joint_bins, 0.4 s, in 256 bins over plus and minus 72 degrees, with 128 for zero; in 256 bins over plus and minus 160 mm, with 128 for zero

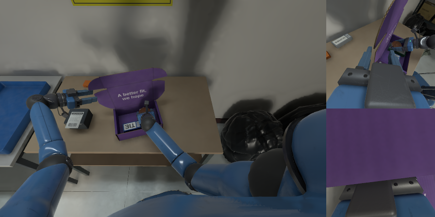R joints -23 11 79 -26 -45 -146, 639 -52 64, 77 -1 -64, 1 100 0, 75. L joints 18 37 63 66 -92 -81, 690 198 252, 31 -86 -41, -94 -34 -1, 50. Torso joints 732. Base. Camera 101 -20 848, 56 -16 -81, -27 -96 0

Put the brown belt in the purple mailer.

128 128 124 126 132 130 237 128 129 127 128 127 127 135 128 128 128 128
